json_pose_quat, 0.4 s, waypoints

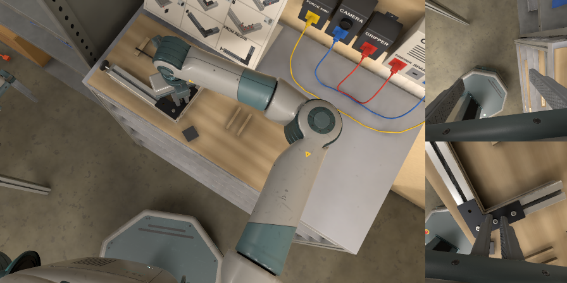R 582 -50 917, 0 0 -100, 51 -86 0, 16. L 421 332 1040, 0 0 -100, 91 -42 0, 128. Base. Camera 240 -182 1867, 24 2 -97, 15 -99 1
{"right": {"position": [0.582, -0.050, 0.917], "rotation": [0.001, 0.965, 0.262, -0.002], "gripper": 0.016}, "left": {"position": [0.421, 0.332, 1.040], "rotation": [0.001, -0.844, -0.536, 0.002], "gripper": 0.128}, "base": [0.000, 0.000, 0.000]}

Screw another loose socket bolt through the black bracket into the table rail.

{"right": {"position": [0.581, -0.049, 0.917], "rotation": [0.001, 0.846, 0.533, -0.003], "gripper": 0.000}}
